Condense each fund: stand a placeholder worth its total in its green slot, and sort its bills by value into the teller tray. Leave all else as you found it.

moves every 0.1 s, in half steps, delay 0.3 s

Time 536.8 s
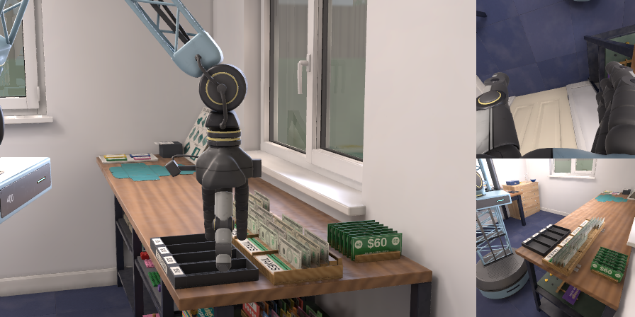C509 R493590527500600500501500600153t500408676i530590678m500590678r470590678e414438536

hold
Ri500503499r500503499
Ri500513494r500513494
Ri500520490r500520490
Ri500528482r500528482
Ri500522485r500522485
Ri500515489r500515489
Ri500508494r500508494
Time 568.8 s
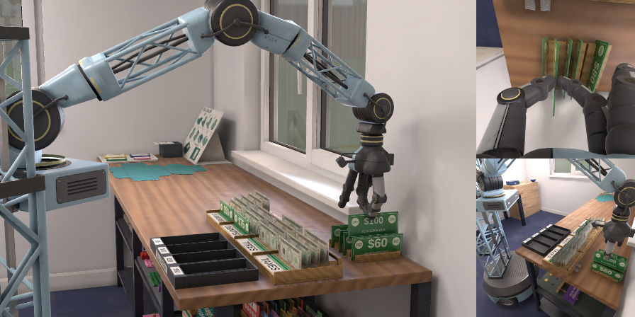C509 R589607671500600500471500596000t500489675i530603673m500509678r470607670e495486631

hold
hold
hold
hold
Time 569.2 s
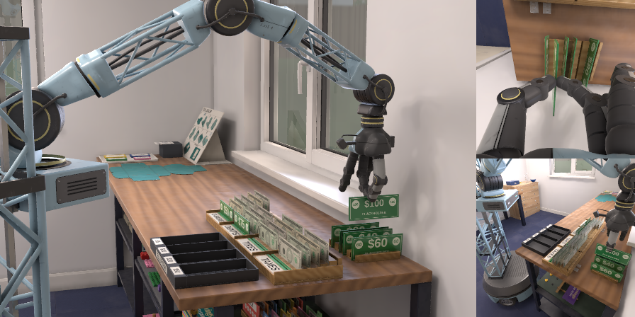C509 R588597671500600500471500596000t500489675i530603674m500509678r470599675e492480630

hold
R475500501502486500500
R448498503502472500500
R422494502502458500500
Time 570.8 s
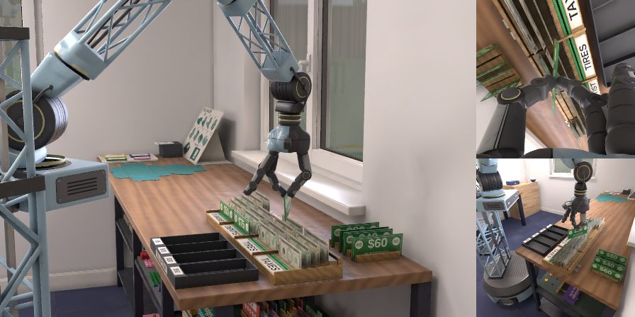C509 R527596675497600501400497506000t500489675i530603674m500509678r470598675e469449614

R452568504499470504500
R481578504
R496568501
R502542500502500500500
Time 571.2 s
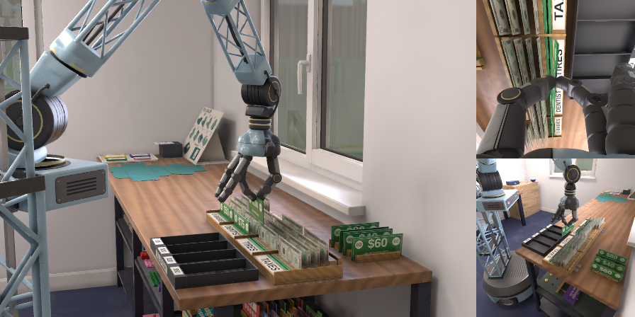C509 R512601675496600499403496475000t500489675i530603674m500509678r470598675e467447613

R502520500
hold
hold
hold
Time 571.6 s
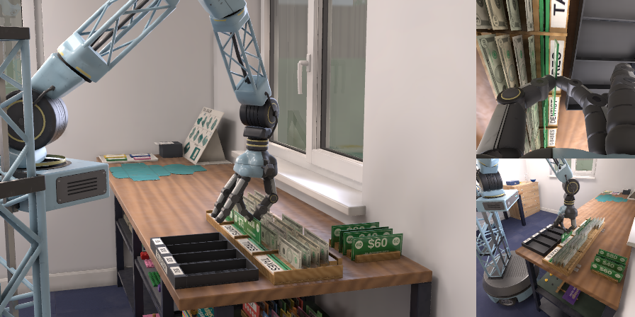C509 R511614676495600499404495472000t500489675i530602674m500509678r470598675e475454617

hold
hold
R512502502498500502500
R521504507497500503500
R527506510
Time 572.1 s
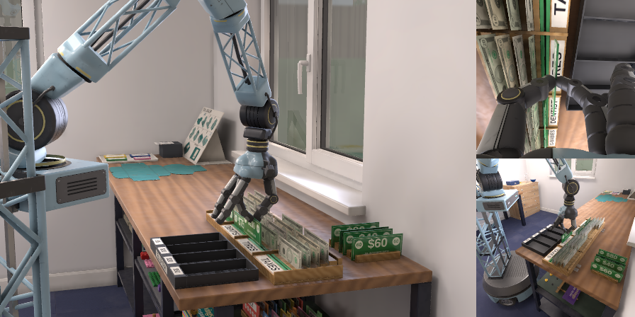C509 R511614676495600499404495472000t500489675i530602674m500509678r470598675e475454617

R525508507499500504500
R517508506
R506510501
R500508500
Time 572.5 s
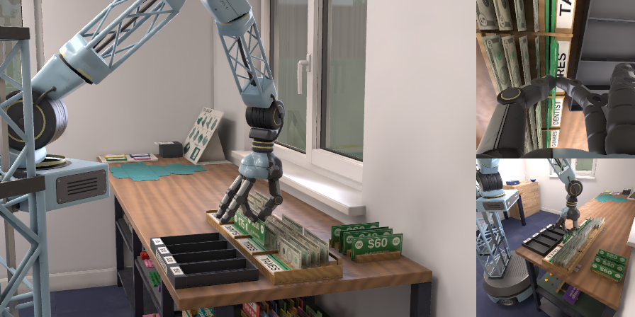C509 R514614677493600498404493472000t500489675i530602674m500509678r470598675e478457617

R498510500
R500512500
R500514500
R500516500
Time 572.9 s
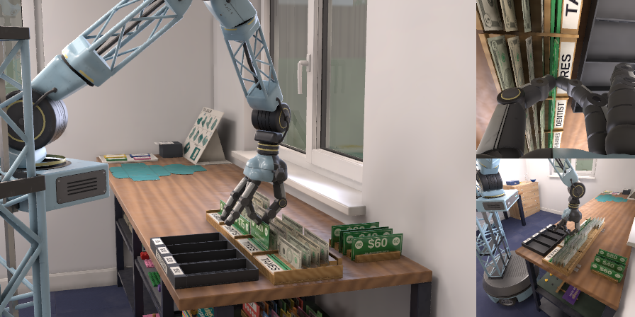C509 R516616677492600497404491472000t500489675i530602674m500509678r470598675e480460617

R500518500
R500518500
R500514500
R500512500
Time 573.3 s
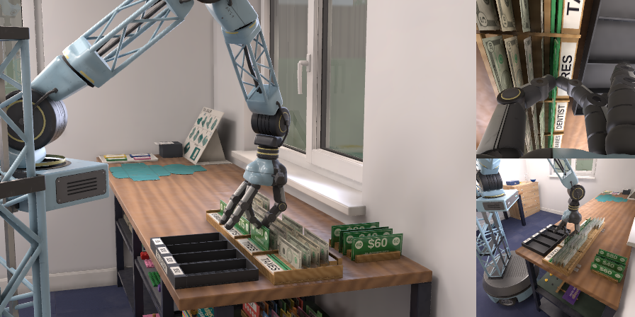C509 R516619677492600497404491472000t500489675i530602674m500509678r470598675e481462618

R500508500
R498504500
hold
hold
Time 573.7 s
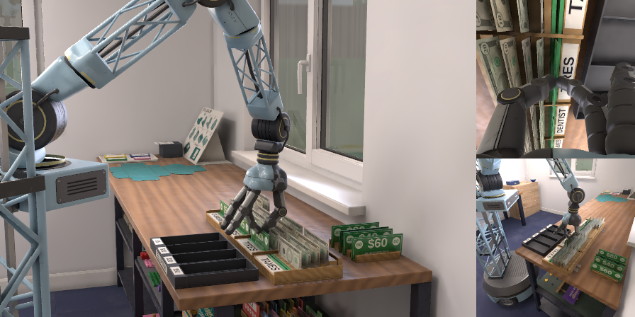C509 R517623677492600497405491472000t500489675i530602674m500509678r470598675e483464619

R500500500
Rt500509496i500504497m500485493
Rt500503499i500502499m500495498
R500498500t500499500i500501500m500501500
R500496500
R500496500t500499500
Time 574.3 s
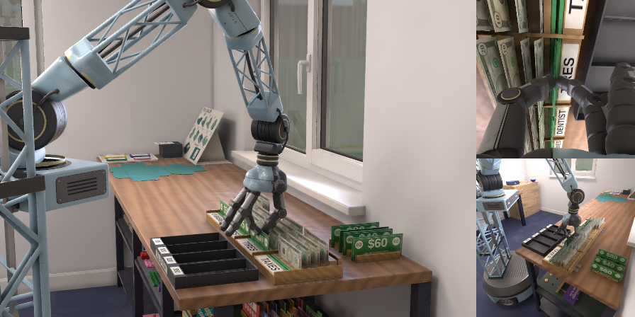C509 R516623677492600497404492472000t500489675i530601674m500510678r470598675e483464620

R500494500t500499500i500499500m500500499
R500490500t500498500i500504498m500502500r500505497
R500470500500500498500t500497500i500503498m500502500
R502446498501502496500t500498500m500502500r500506497
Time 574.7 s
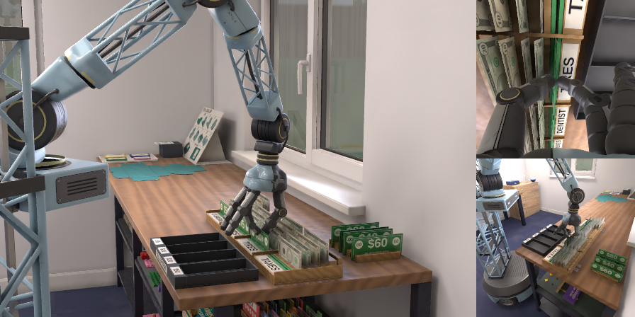C509 R516623677492600497404492472002t500487676i530602674m500512678r470598675e483463619

R518420500502512490500i500512492r500513492
R541414500503526486500i500514490r500516490
R579440502502548490500i500515488r500513491
R614476502501570496500t500499500i500510492r500511491
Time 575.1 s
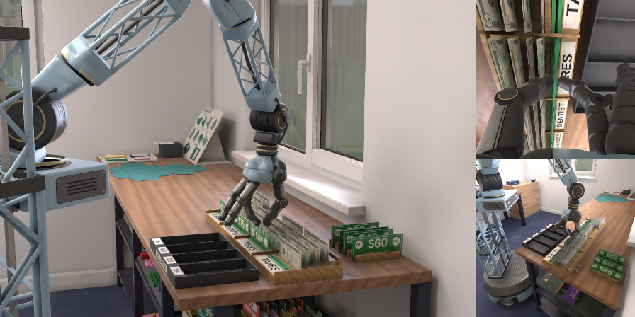C509 R517615677494600498404494473006t500485676i530605672m500513678r470604672e479459618

R632498503500580500500i500509492r500507494
R635500502500580500500r500506495
R630498503500580500500
R633500501500582500500i500505496
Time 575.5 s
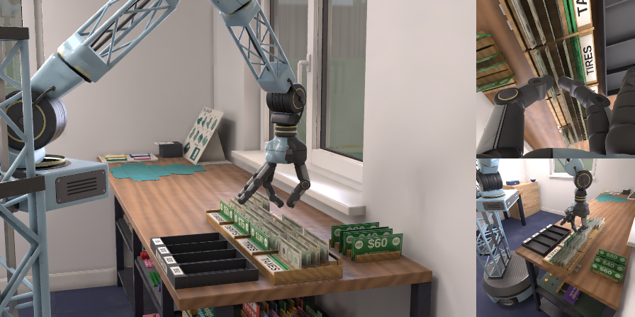C509 R540604678500600500402500521007t500484676i530619662m500514678r470621660e477457620

R632500503498582500500
R630502503498580498500
R618516502498572498500
R600534501500560498500
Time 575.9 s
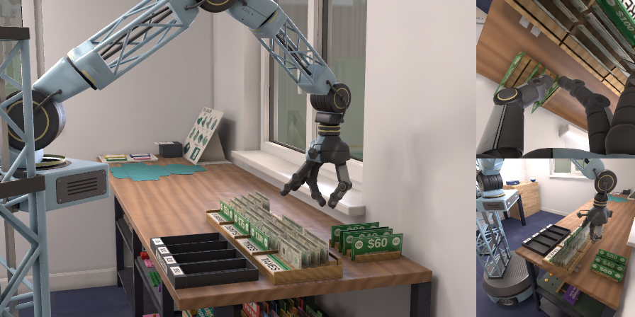C509 R564603678499600500426499567007t500484676i530622659m500514678r470625657e484467625

R563548501500538498500
R529550500498518498500
R506532499
hold
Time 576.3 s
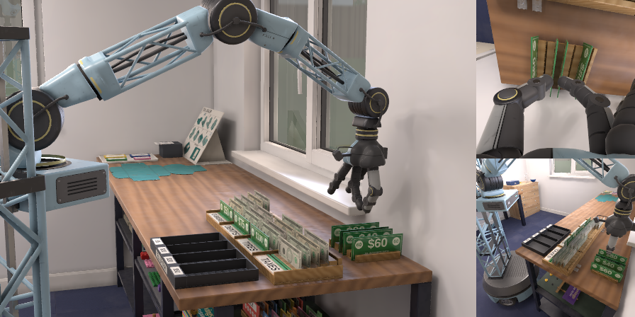C509 R589609678499600500469499595007t500484676i530625657m500514678r470625657e496488634

hold
hold
R493514496
R485528493
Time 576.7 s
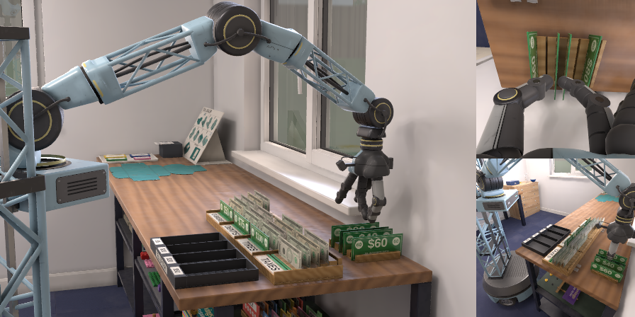C509 R589613678500600500471500596007t500484676i530625657m500514678r470625657e497491635

R485530493
R493524496
R497520497
R498520498
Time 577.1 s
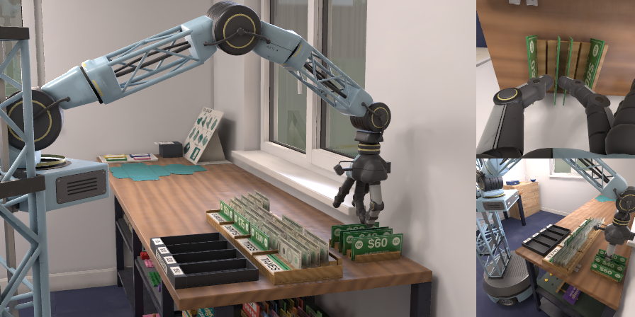C509 R587617677500600500471500596007t500484676i530625657m500514678r470625657e497491635

R500518500
R500516500
R500510500
hold
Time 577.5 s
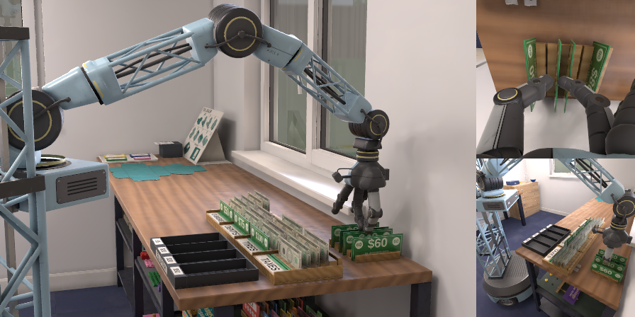C509 R587621677500600500471500596007t500484676i530625657m500514678r470625657e497492635

hold
Rt500501500m500499500
Rt500505500m500496500
hold
Rt500505500m500496500
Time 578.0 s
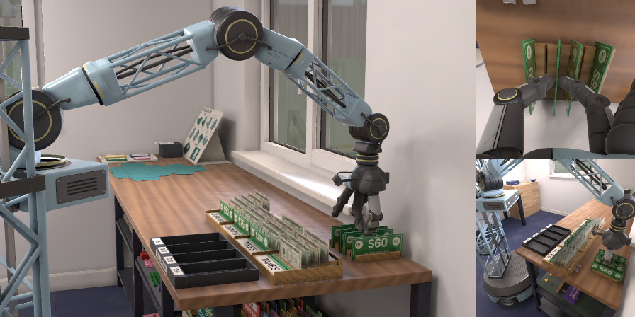C509 R587623677500600500471500596007t500484676i530625657m500514678r470625657e498494635

R500498500t500505500m500501500
R500486500t500504498i500498502m500493497r500499501
R500472500t500508496i500494505m500485493r500495504
R498452500t500511494i500493506m500478489r500491507
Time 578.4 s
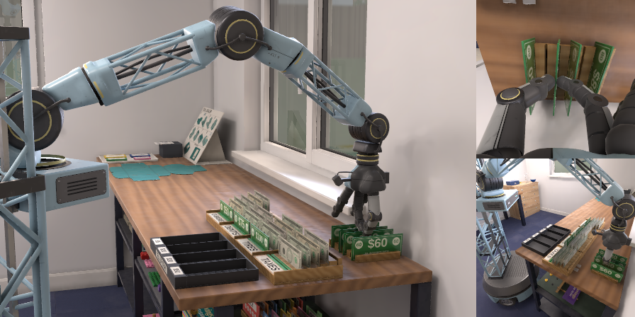C509 R587623677500600500471500596000t500488676i530625657m500511678r470625657e498494635

R498436500i500492506m500480490
R500420500t500511495i500492506m500480491r500492506
R500414500i500492506r500492506
R502426500t500511495i500492505r500492505
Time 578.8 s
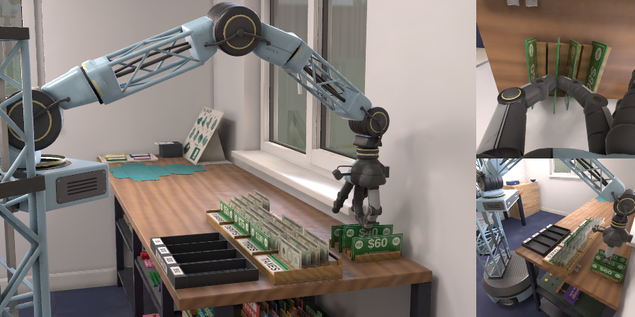C509 R587617677500600500471500596000t500489675i530620661m500510677r470620661e497490635

R500448500500500500500i500492505r500492505
R500474500i500492505r500492505
Ri500492505r500492505
Ri500492505r500492505
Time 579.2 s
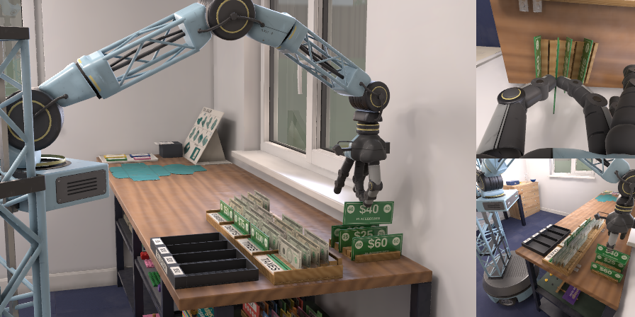C509 R587600677500600500471500596000t500489675i530611668m500510677r470610668e493482633

hold
R496498499500498500500
R480498488502486500500
R460498475502472500500
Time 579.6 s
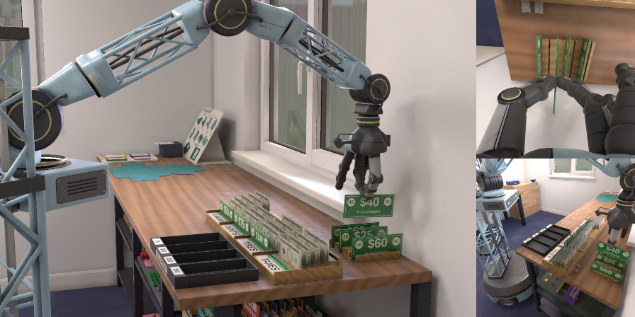C509 R587597677500600500471500596000t500489675i530602674m500510677r470601674e492480633

R437496458502456500500
R421494450502446500500
R414494445502440500500
R412494443502440502500
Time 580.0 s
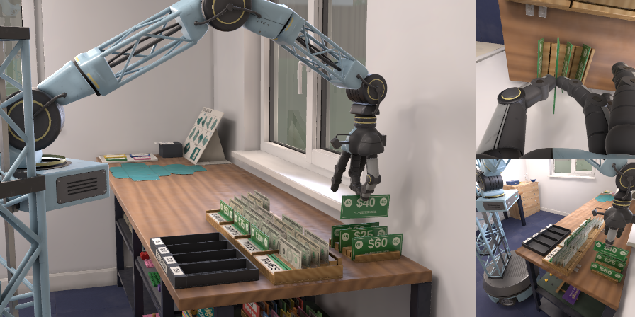C509 R583597674500600500461499592000t500489675i530599675m500510677r470598676e490476630

R412496445502440502500
R412496443502438502500
R410494442500438502500
R412494443499440504500
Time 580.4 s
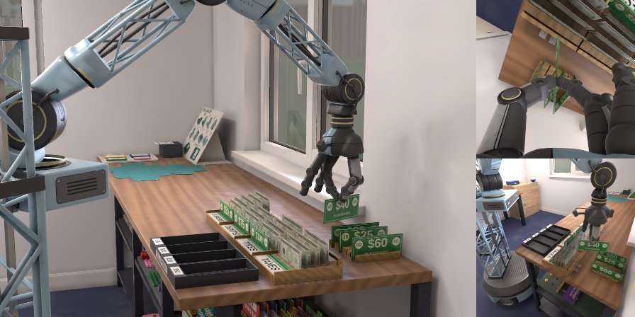C509 R563596662499600501423499564000t500489675i530598675m500510677r470598676e480459614

R412496445499440504500
R412498443501440504500
R414500443501440504500
R419508446499444504500
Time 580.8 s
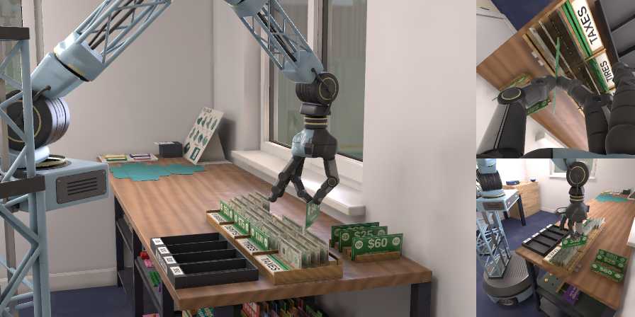C509 R546596651498600501404498529000t500489675i530598675m500510677r470598676e473452605

R439538461500456502500
R462568476500472502500
R486578489499486504500
R498568498
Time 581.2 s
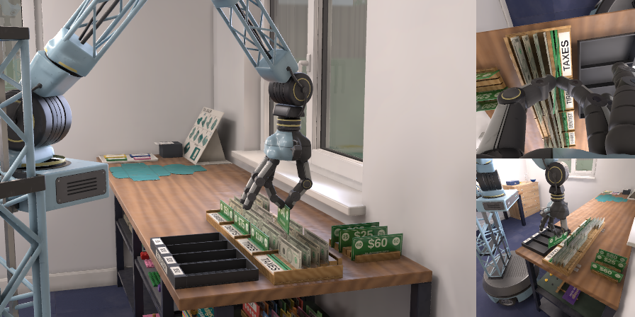C509 R525597638496600499402496480000t500489675i530598675m500510677r470598676e464445593

R502542502
R502520500
hold
hold
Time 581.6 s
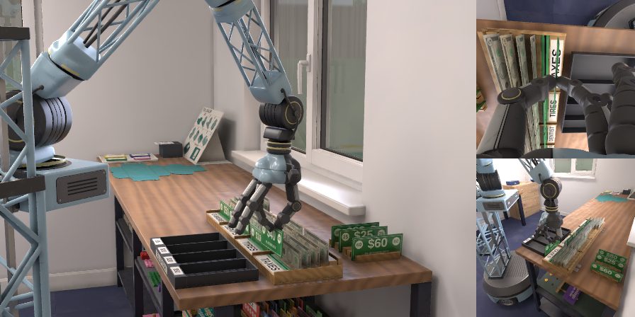C509 R522611636494600499404494471000t500489675i530598675m500510677r470598676e471451593

hold
R509502504503500497500
R519504508505500495500
R525506509508500493500
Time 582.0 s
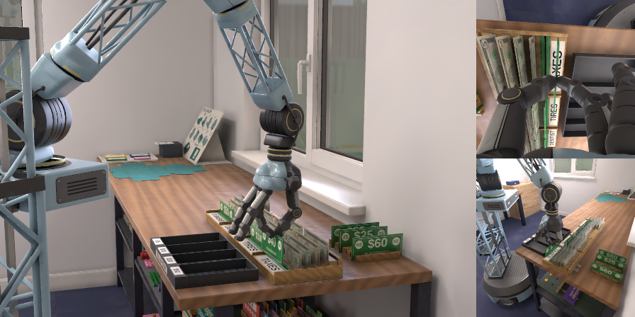C509 R522613636495600499404494472000t500489675i530598675m500510677r470598676e472452593

R525508507508500493500
R515508505
R503508503502500498500
R500510502
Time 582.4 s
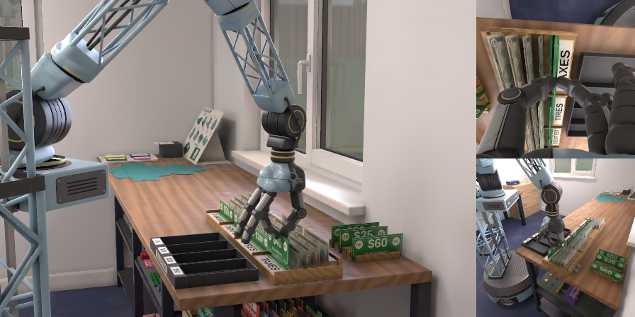C509 R526615638498600503404499471000t500489675i530598675m500510677r470598676e473454592

R498512500
R500512500
R500514500
R500516500
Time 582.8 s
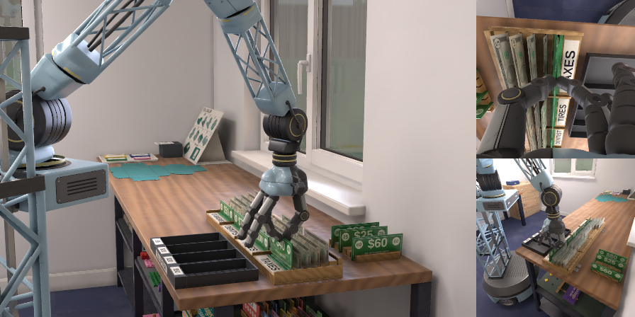C509 R528617638499600504404501471000t500489675i530598675m500510677r470598676e475456592

R500518500
R500516500
R498514498
R500512500
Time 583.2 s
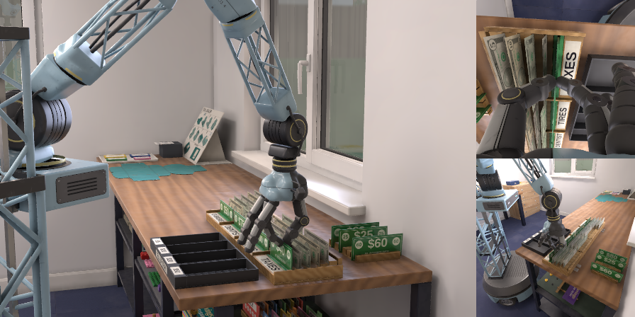C509 R528620638499600504404501471000t500489675i530598675m500510677r470598676e477457592

R500510500
hold
hold
hold
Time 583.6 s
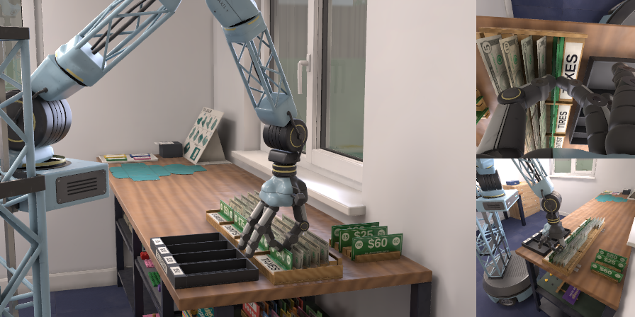C509 R528623638499600504404501471000t500489675i530598675m500510677r470598676e479459593

Rt500509496m500485493r500501499
R500498500t500503499m500495498r500500499
Rt500499500m500501500r500500501
R500496500r500500501
R500494500t500499500r500499501
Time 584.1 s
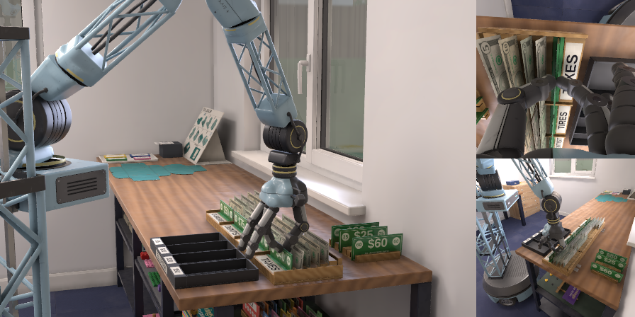C509 R528623638499600504404501471000t500489675i530598675m500510677r470598675e479459593

R498488500t500499500m500500499
R498466500t500497500m500502500r500498500
R500440502498502500500t500494500i500509495m500505500r500511494
R505420503494518499500i500515491r500521487
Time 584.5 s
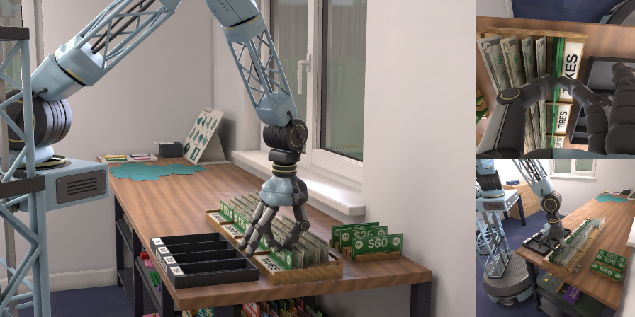C509 R528622638499600504404501471002t500487676i530598675m500512678r470594678e478458593

R509418506492538498500i500519487r500529481
R515444507494560499500i500516488r500521485
R519478508498576500500r500513490
R523500509500584500500i500508494r500506495
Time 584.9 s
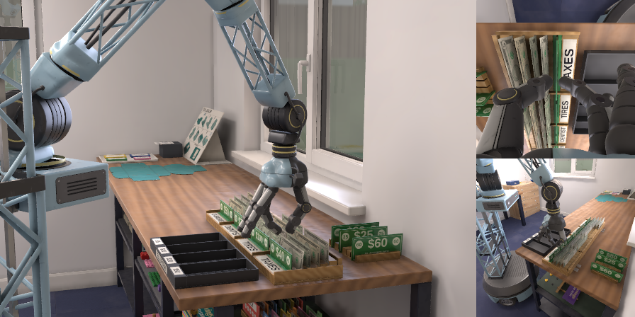C509 R528609638501600502402501480010t500482676i530609670m500516678r470603673e472452593

R523502509500586500500i500505496r500506495
R521498508498586498500
R521498508497586497500r500503497
R520500510498586500500
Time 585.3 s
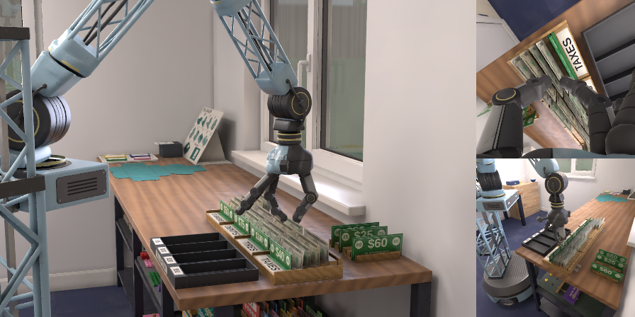C509 R533604640502600500410502543012t500481676i530623658m500517678r470621660e467447605

R520500510498584500500r500501499
R523498509496584499500r500504496
R520500510496584499500
R521500508496586499500r500504497
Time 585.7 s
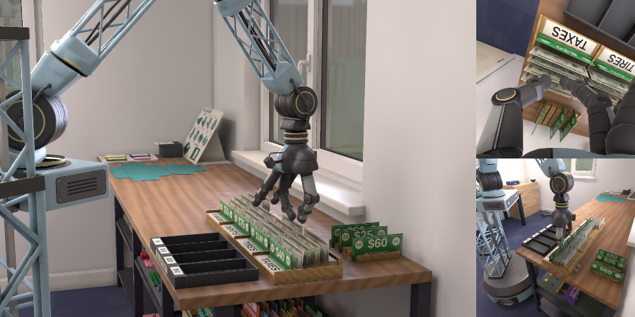C509 R537604642502600498447503585012t500481676i530625657m500517678r470621660e467447613

R523500507498586500500
R523498509498584502500r500502498
R523498509498584502500
R521500508496586501500
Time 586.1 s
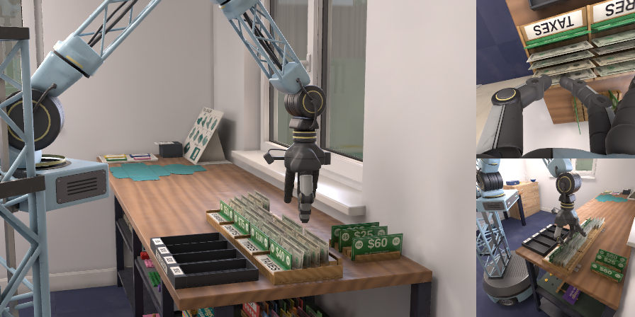C509 R543604644499600495516505599012t500481676i530625657m500517678r470624657e468450627

R521500508498584502500
R520498510498582502500
R519500506498576502500
R515500505500560502500
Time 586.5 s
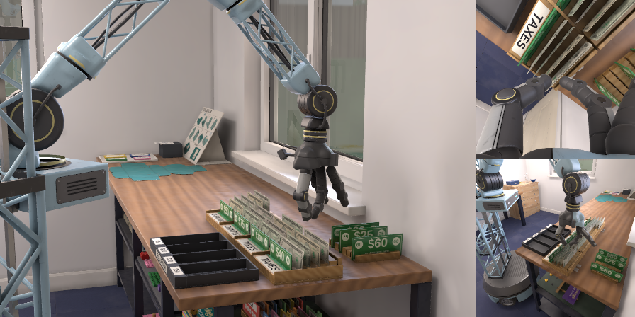C509 R547603646495600495572507570012t500481676i530625657m500517678r470625657e470454635

R511500504500542500500
R506500501500522500500
hold
hold
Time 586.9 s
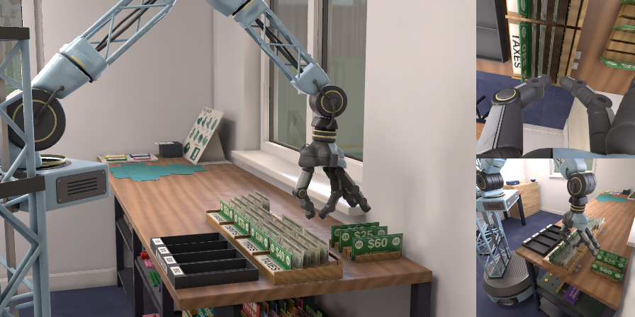C509 R551603647492600498595508530012t500481676i530625657m500517678r470625657e472457640

hold
R500520502499498504500
R501542504498498508500
R505556505
R507552504
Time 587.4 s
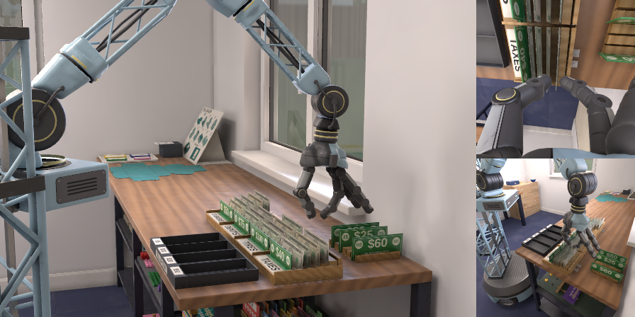C509 R551603647492600498596508528012t500481676i530625657m500517678r470625657e472457640

R509538504
R515526505
R512522502
R506520501
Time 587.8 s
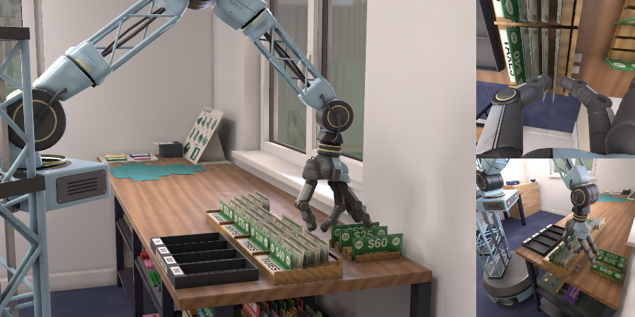C509 R552613648488599497595512528012t500481676i530625657m500517678r470625657e478465642

R500514500
hold
hold
hold
